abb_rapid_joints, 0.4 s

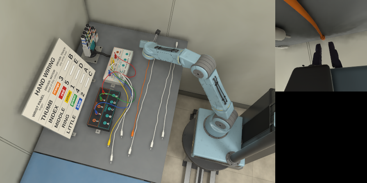R joints 23 31 0 87 -76 64 -98, 571 -359 34, 3 -77 -64, 100 3 1, 19. Torso joints 236. Base. Camera 468 594 1296, 9 -43 -90, -97 -23 1
MoveAbsJ [23.0,31.2,0.4,86.7,-76.4,63.5,-97.9], vmax, fine, tool0;
g_MoveTo 18.5;
Set_torso [236.2];
Set_base [0.0,0.0,0.0];

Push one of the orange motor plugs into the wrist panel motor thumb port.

MoveAbsJ [23.5,32.8,0.0,87.6,-77.2,61.0,-95.0], vmax, fine, tool0;
